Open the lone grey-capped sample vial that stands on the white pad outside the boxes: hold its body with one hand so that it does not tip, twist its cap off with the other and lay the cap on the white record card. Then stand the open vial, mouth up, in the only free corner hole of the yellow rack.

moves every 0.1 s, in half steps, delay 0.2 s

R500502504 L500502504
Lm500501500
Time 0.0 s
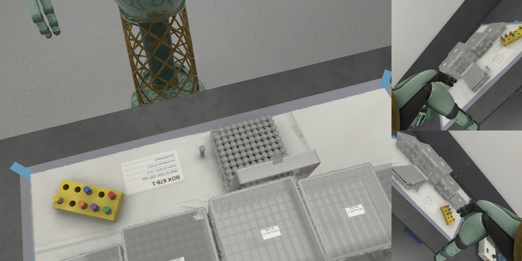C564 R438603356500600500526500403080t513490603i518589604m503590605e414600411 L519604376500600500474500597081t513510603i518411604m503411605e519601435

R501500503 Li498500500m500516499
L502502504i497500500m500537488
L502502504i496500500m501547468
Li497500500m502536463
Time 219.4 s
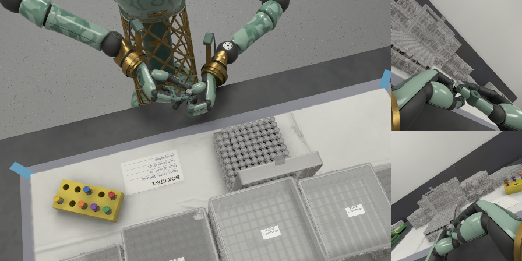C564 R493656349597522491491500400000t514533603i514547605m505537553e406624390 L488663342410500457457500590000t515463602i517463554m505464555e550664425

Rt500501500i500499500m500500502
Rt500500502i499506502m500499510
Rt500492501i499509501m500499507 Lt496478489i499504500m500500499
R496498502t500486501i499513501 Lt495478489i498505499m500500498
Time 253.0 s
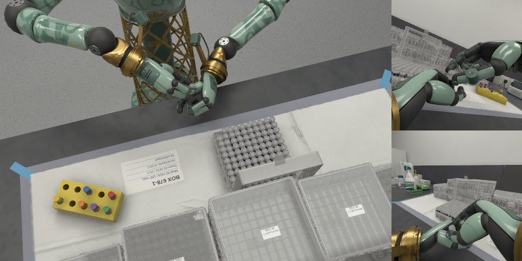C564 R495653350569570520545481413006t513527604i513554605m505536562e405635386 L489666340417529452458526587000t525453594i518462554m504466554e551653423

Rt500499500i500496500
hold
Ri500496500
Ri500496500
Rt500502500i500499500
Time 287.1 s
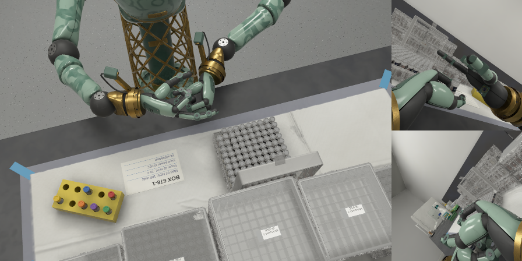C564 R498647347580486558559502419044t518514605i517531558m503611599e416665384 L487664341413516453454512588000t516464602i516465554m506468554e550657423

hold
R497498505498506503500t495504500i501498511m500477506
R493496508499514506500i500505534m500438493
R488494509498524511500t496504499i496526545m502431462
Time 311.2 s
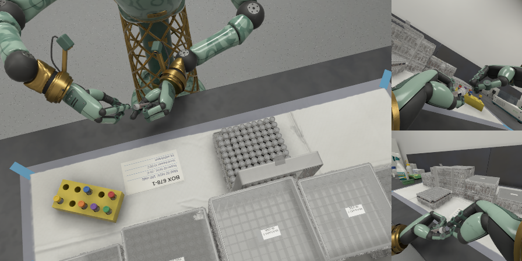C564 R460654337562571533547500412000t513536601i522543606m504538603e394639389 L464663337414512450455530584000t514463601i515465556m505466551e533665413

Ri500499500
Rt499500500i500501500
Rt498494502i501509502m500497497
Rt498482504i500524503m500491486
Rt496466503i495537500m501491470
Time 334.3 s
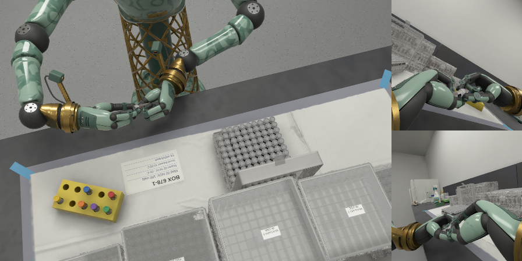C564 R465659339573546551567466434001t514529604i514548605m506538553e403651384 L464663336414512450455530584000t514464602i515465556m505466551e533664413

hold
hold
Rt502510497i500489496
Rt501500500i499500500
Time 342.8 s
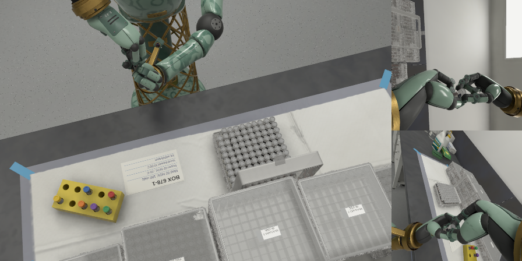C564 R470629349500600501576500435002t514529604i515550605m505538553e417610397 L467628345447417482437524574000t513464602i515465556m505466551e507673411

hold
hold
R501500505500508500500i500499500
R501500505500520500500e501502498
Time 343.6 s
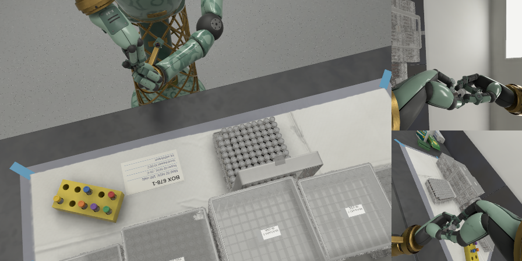C564 R469629349500600501557501418005t514526604i514551604m505538553e417609398 L467628345447417482437524574000t514464602i515465556m505466551e507673411

R501500503500576500500t501509498i501492498m500500497
R501502503500562500500t501507498i501494498e552504503
R501502503500536500500t501504499i500497499m500500497
R498502503500514500500t501502500i500499500
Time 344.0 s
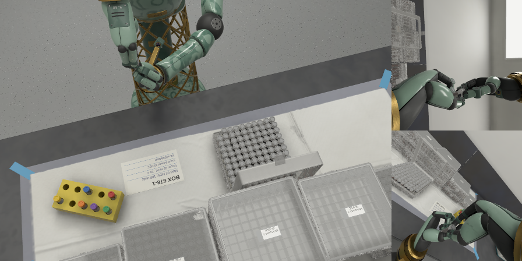C564 R470629349500600501502501400001t513529603i514549604m505537557e425604404 L467628345447417482437523574000t514464602i515465556m505466551e507673411

R498500503t501501500i500501500m500501499
R500500504t501500500i500502500m500500501
Rm500500502
Rt500502499i500499500m500500503
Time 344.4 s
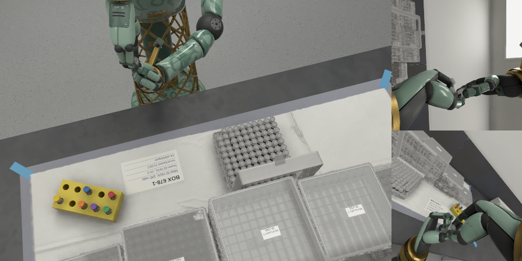C564 R469629349500600501491501400003t513528604i513550604m506537555e429604404 L467628345447417482437524574000t514464602i515465556m505466551e507673411

Rt501512496i501490497m500500502
Rt502521491i503480492m499500500
Rt502520492i503482492m500500498
Ri501484493
Rt506521491i497483491m500500498
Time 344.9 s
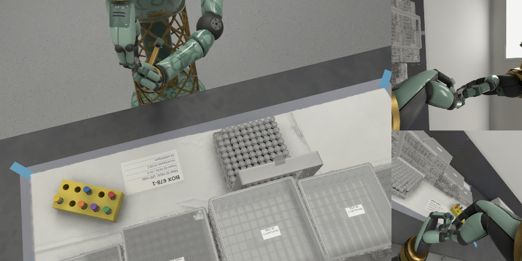C564 R469629349500600501491501400001t513529603i515549604m505537557e429604404 L467628345447417482437523574000t514464602i515465556m505466551e507673411

R502500504498496499500t510521491i497482490m500500498
R500500504500482500500t511524489i503479489
R500500504500464500500t510522490i504482491m500501498
R501500503500448500500t508515495i502489496
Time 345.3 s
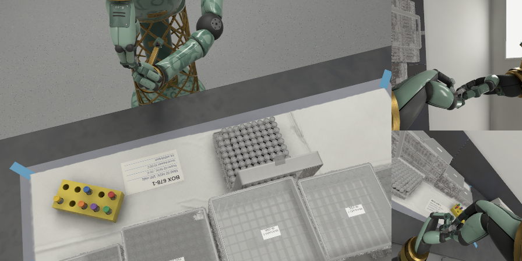C564 R470629349500600500492500400000t509530603i514548604m505537555e429604404 L467628345447417482437523574000t514464602i515465556m505466551e507673411

R501500503500438500500t506510497i501493498m500501498
R502500504500432500500t504512496i501492497m500500499
R502502504498432499500t503514494i502488495
R502502504498442499500t502516494i503486494
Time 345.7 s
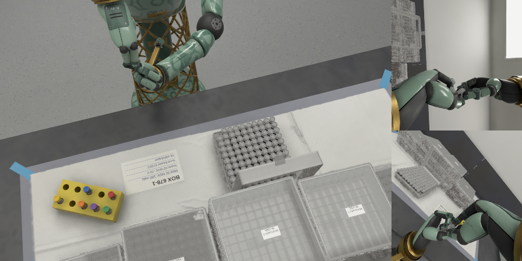C564 R469629349500600501528501404001t514529604i513549604m505538553e421605402 L467628345447417482437523574000t514464602i515465556m505466551e507673411

R502500504500456500500t501519492i503483492
R501500505500476500500t501524489i504478489
Rt502527486i505475486
hold
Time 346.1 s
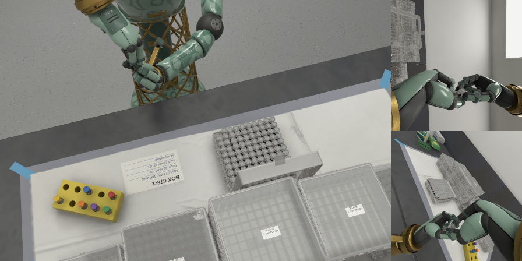C564 R469629349500600500566500425001t516530603i514549604m505538552e416609398 L467628345447417482437524574000t514464602i515465556m505466551e507673411

Rt501528486i505473486
R502500504t500521490i504479490
Rt500507498i501493498
Rt500499500i500501500
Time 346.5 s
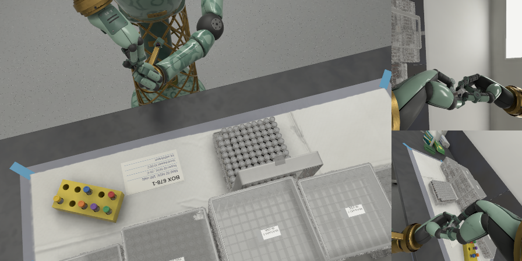C564 R469629349500600500569500427000t516531603i513549604m505538552e416609398 L467628345447417482437524574000t514464602i515465556m505466551e507673411

Rt501498500i500502500
Rt500498500i500502500
hold
hold
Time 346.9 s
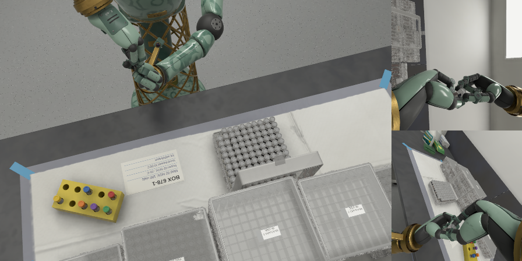C564 R470629349501600500568500427003t516528604i513551605m505538552e416609398 L467628345447417482437523574000t514464602i515465556m505466551e507673411

Rt501500499i500500499
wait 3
R500500504500508500500
R500500504500518500500e507502497
R501500505500540500500t500499501i500500501
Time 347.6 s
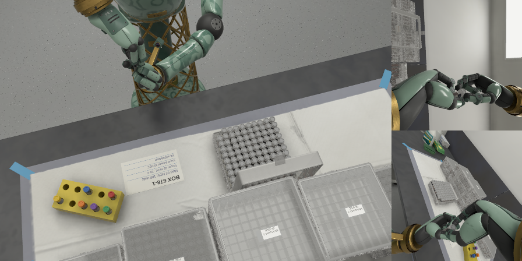C564 R470629349500600500568500427005t517527603i513552604m505538552e416609398 L467628345447417482437524574000t514464602i515465556m505466551e507673411

R502500504501560503500t499498501m500500501
R502500504499570502500i500501501m500499503
R501500505500574500500t498498500i500502500
R500500504500568500500t497498500i499502500m500499506
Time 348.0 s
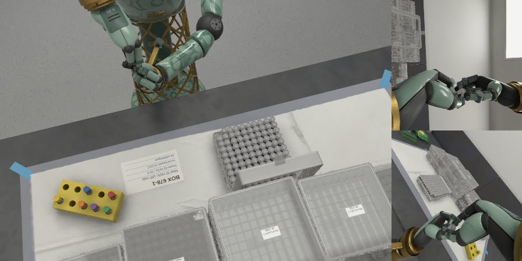C564 R469629349500600501545501411006t516526604i513552605m505538552e419607401 L467628345447417482437524574000t514464602i515465556m505466551e507673411

R501502503500556500500i499502500m500500504
R501502503498532499500t498499501m500500503
Rm500500502
R500500504499502502500i500501500
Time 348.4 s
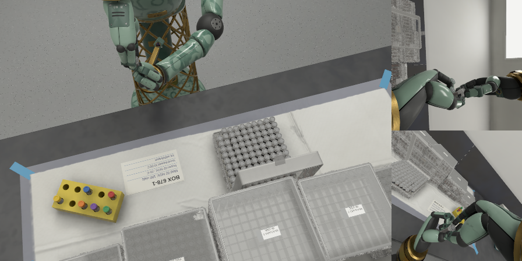C564 R470629349500600501496501400008t514524604i513554605m505536558e428604405 L467628345447417482437523574000t514464602i515465556m505466551e507673411

Rm500500502
Rm500500502
Rt500505500i500497501m500500503
Rt500506500
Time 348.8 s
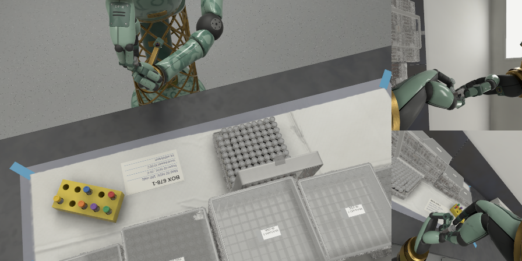C564 R469629349500600500491500400010t513523605i513556605m505536560e429604405 L467628345447417482437524574000t514464602i515465556m505466551e507673411

Ri500495500
Rt500505499i501495499
Rt501511496i502489496m500500498
Rt500502499i500498500m500501500
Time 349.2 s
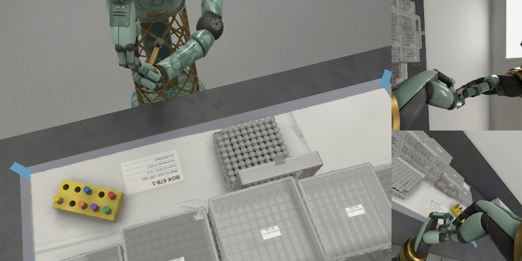C564 R470629349500600500491500400004t513527605i513552606m505536562e429604405 L467628345447417482437523574000t514464602i515465556m505466551e507673411

Rt500502499
Rt501508498i501494499m499500500
R500500504500496500500t501515495i502488495m500500497
R500502504500482500500t502516495i503487495e486508485
R501502503500466500500t501512496i501491496
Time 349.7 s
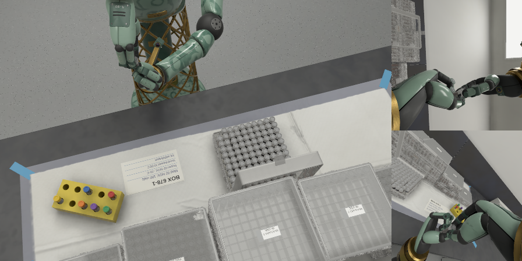C564 R470629349500600500491500400003t513528604i513550605m505537562e429604405 L467628345447417482437524574000t514464602i515465556m505466551e507673411

R501500503500448500500t501511497i501492497m500500497
R502500504500436500500t501510497i500493497
R501500505501432498500m500500497
R502500504501434498500
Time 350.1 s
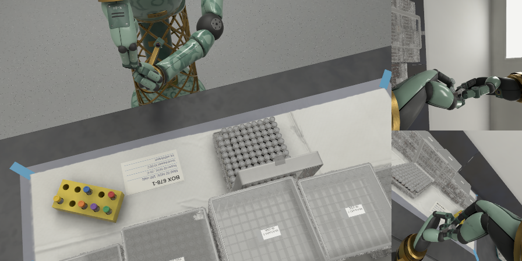C564 R470629349500600500516500401001t513529604i513549605m505537558e423605403 L467628345447417482437523574000t514464602i515465556m505466551e507673411

R502500504500444500500i501491497m500500498
R502500504500456500500t501512496i502490497m500500498
R502498504500474500500m500500498
R501498505m500500498
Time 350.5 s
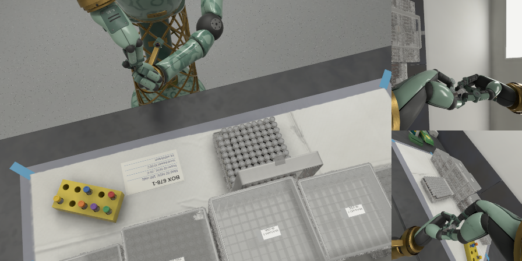C564 R470629349500600501560500420001t513529604i513550605m506537556e417608399 L467628345447417482437524574000t514464602i515465556m505466551e507673411

Rt500511496m500501498
Rt501510497i501492497
Rt500508497i500493497
hold
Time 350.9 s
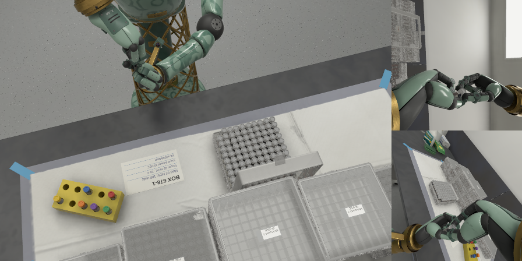C564 R470628349500600501569501427001t513530604i514550605m506537553e417609398 L467628345447417482437524574000t514464602i515465556m505466551e507673411

Rt500505498i501495498
Rt500502500i500498500
Rt500499500i500501500
Rt500498500i500502500
Rt500497500i500503500
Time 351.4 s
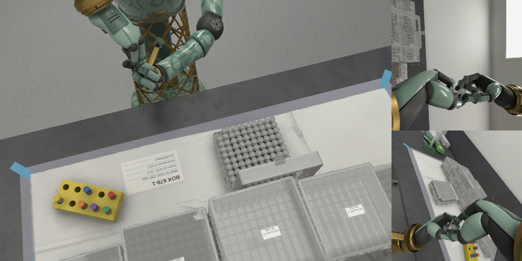C564 R470628349500600501568501427003t513528604i513551605m506538552e417609398 L467628345447417482437524574000t514464602i515465556m505466551e507673411

Rt500497500i500504500
Rt500496500i500502500m500500502
Ri500502500m500499505
hold
hold
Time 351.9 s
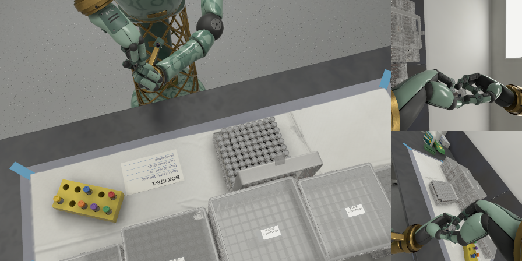C564 R470628349500600501568500427009t513525604i513554605m506538553e417609398 L467628345447417482437523574000t514464602i515465556m505466551e507673411

Rm500499504
R502500504498508499500
R502500504498518499500m500499503
R500500504499540502500m500500502e511494504
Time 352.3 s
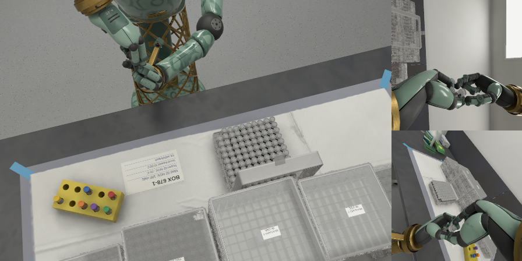C564 R470628349500600501568501427010t513523604i513556605m506537558e417609398 L467628345447417482437523574000t514464602i515465556m505466551e507673411

R500500504501560503500
R502502504500572500500m500501501
R502502504500574500500m500501501
R500502504500568500500
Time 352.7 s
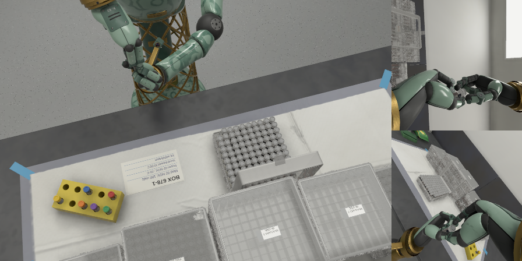C564 R469628349500600501545501411010t513523604i513555605m506536561e419607401 L467628345447417482437524574000t514464602i515465556m505466551e507673411

R500502504500556500500
R499500502500532500500
hold
R500502504
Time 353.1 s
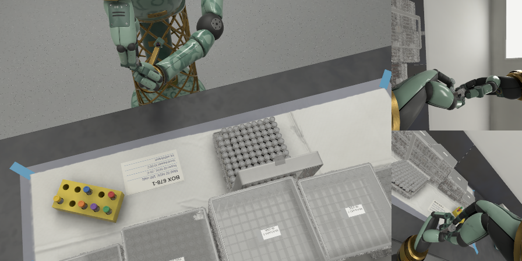C564 R470629349500600501496501400010t513523604i513555605m506537562e428604405 L467628345447417482437523574000t514464602i515465556m505466551e507673411

hold
R500500504
Rt500504500i500497500
Rt500505500
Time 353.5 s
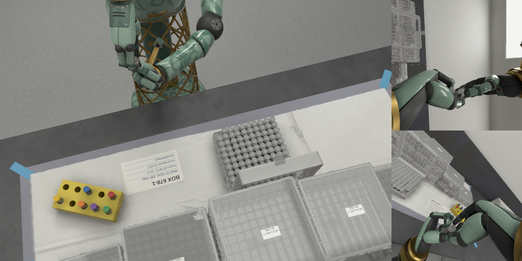C564 R469629349500600501492501400010t513523604i513555605m506537562e429604405 L467628345447417482437524574000t514464602i515465556m505466551e507673411

Ri500496500
Rt500504500i500496500
Rt500502499i500499499
Rt501512496i501490496m500500499
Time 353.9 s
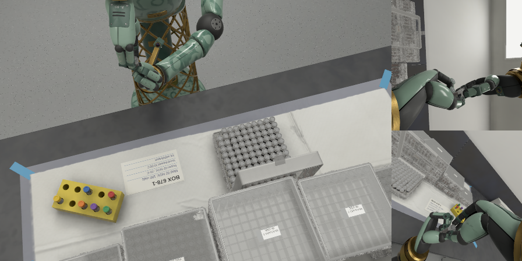C564 R470629349500600501492501400005t513527605i513553605m506537562e429604405 L467628345447417482437523574000t514464602i515465556m505466551e507673411

Rt503522490i504480491m500500497
Rt504529485i505474486
Rt504529485m500500497
Ri505475486m500500497
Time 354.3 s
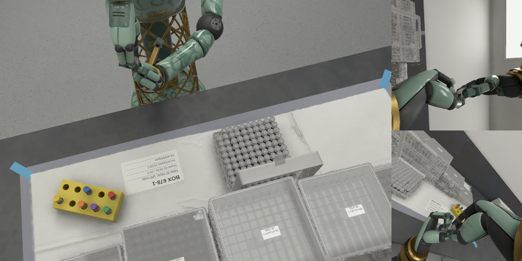C564 R469629349500600501492501400001t513529604i513549604m506537561e429604405 L467628345447417482437523574000t514464602i515465556m505466551e507673411

hold
Rm500500497
R502500504498498499500t507527487i504476487
R502500504500484500500
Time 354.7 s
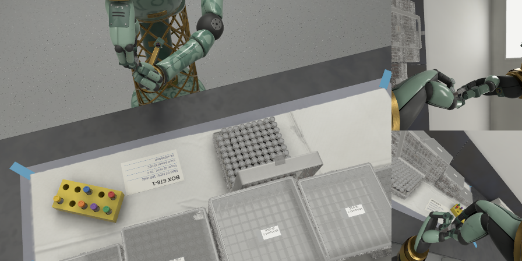C564 R469629349500600501492501400000t510531603i514548604m506537557e429604405 L467628345447417482437524574000t514464602i515465556m505466551e507673411

R502500504500466500500t509525488i504477488m500500498
R501500505500448500500t509524488i504478489m500500498
R500500504500436500500t509523489i503480490e457518474
R502500504500432500500t508522490i504480490m500501499
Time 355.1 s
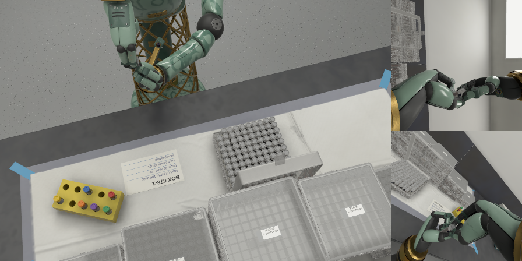C564 R470629349500600501505501400000t509531603i514548604m506537555e426604404 L467628345447417482437523574000t514464602i515465556m505466551e507673411

R502502504500434500500t506521491i504481491
R504500505498442499500t504520491
R506500506500454500500
R506498506500474500500i503482492
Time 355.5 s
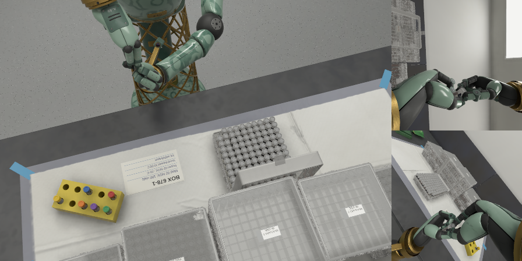C564 R469629349500600501551501414000t514531603i513549604m506538553e417607400 L467628345447417482437523574000t514464602i515465556m505466551e507673411

Ri504481491
R503498507
Rt503521491i501480490
hold
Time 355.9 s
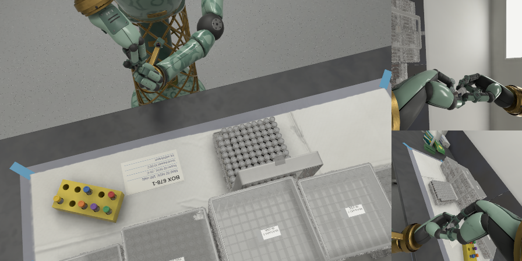C564 R470628349500600500569500427000t514531603i516549604m506538553e417609398 L467628345447417482437523574000t515464602i515465556m505466551e508673411

hold
Rt501511496i501490496
Rt500500499i499500500
Rt500499500i499501500
